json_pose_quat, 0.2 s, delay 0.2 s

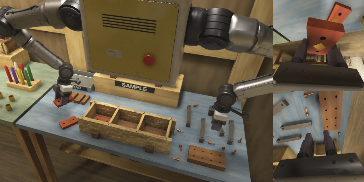R 130 -345 188, 1 0 -100, -100 -1 -1, 27. L 108 454 139, -30 17 -94, -49 -87 -1, 51. Base. Camera -639 -188 888, 77 22 -60, 30 -95 2
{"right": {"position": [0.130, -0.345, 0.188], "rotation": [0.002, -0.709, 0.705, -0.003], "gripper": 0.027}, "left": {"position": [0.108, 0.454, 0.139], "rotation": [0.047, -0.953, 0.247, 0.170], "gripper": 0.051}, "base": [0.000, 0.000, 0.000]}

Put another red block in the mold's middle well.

{"left": {"position": [0.112, 0.347, 0.142], "rotation": [0.072, -0.903, 0.392, 0.161], "gripper": 0.041}}
